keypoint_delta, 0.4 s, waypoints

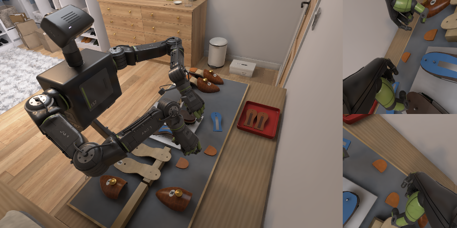R 22 676 503, -22 97 12, 86 25 -45, 37, tips 15 11 113, 15 83 114, 6 44 74, -10 40 66, -21 39 59. L 78 680 685, 19 98 4, -49 6 87, 28, tips 16 -17 107, 17 -77 108, 6 -43 74, -10 -40 66, -21 -39 60. Base. Camera 775, -3 69 72, 100 5 0

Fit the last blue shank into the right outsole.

R500500500504501498496499502t500501500m500500500r500500500l500500500 L573499508463501497497503530t500500500i500500500m500500500r500500500l500500499 B500500500
